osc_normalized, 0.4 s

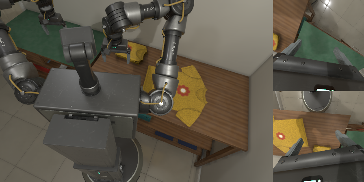R 314 -48 324, 0 0 -100, 0 100 0, 110. L 529 347 282, 0 0 -100, 0 100 0, 110. Base. Camera -261 -166 942, 54 0 -84, 7 -100 4

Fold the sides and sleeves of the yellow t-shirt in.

[0.000, 0.000, 0.000, 0.000, 0.000, 0.000, -1.00, 0.000, 0.000, 0.000, 0.000, 0.000, 0.000, -1.00, 0.074, -0.008, -0.356]
